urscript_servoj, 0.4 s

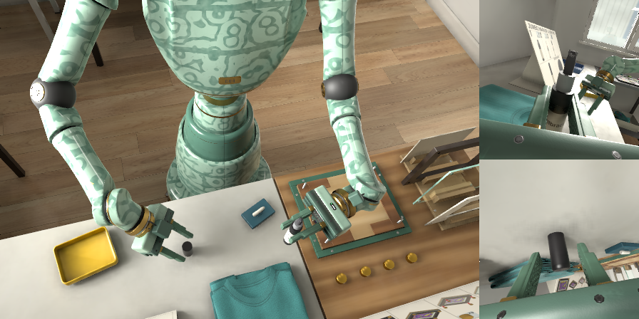R joints 40 37 -54 75 -105 52 108, 529 -160 37, 28 65 -70, -92 40 0, 50. L joints 30 8 -8 65 123 -78 112, 569 76 172, 35 -94 0, -94 -35 1, 24. Torso joints 376. Base. Camera 817 -126 945, -49 13 -86, 15 99 7
servoj([0.7014, 0.6427, -0.9454, 1.3067, -1.8310, 0.9147, 1.8933]) # right
rq_move(138) # right
servoj([0.5268, 0.1448, -0.1356, 1.1328, 2.1505, -1.3684, 1.9502]) # left
rq_move(199) # left
set_torso([0.376])
set_base([0.000, 0.000, 0.0000])

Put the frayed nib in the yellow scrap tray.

servoj([0.6737, 0.6637, -0.8601, 1.4002, -1.7177, 0.9052, 1.8480]) # right
rq_move(150) # right
rq_move(255) # left
set_base([0.000, 0.000, 0.0001])
